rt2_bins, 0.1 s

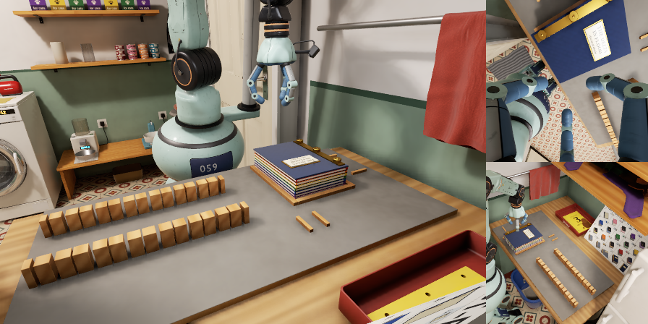R 245 128 212, 0 0 -100, 56 -83 0, 60, tips 0 -38 140, 33 19 140, -33 19 140. Base. Camera 884 -243 363, -84 36 -40, 41 91 -4

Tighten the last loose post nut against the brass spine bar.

1 128 128 128 128 128 128 148 128 128 128 128 128 128 128 128 128 128 128 128
